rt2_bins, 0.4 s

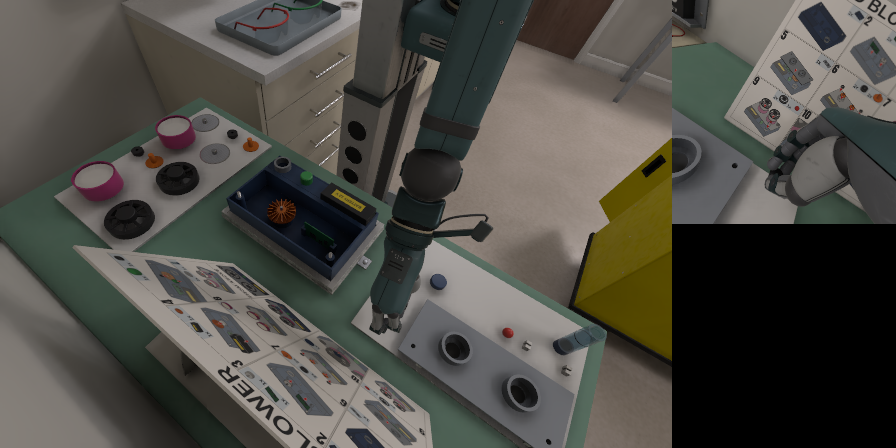R 248 -580 67, 22 -1 -98, -1 -100 1, 6, tips 15 35 124, 23 54 125, 6 58 125. Base. Camera 244 -793 563, -29 50 -81, 82 57 6

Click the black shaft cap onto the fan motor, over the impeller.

0 73 141 157 128 128 105 255 127 128 128 128 127 128 128 127 128 128 128 128
